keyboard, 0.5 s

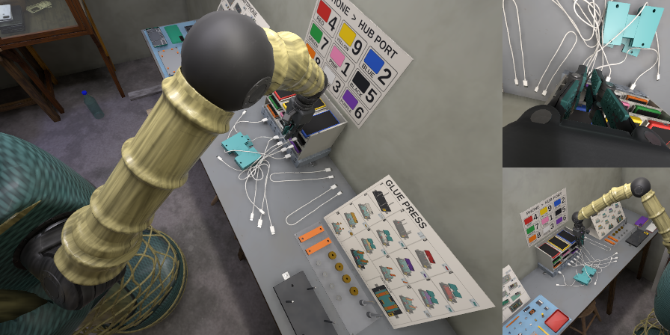R 218 737 561, -5 100 -3, -45 0 90, 11. Base. Camera 943, 9 87 48, 100 -10 0

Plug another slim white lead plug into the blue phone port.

> d5 r1 w3 x11
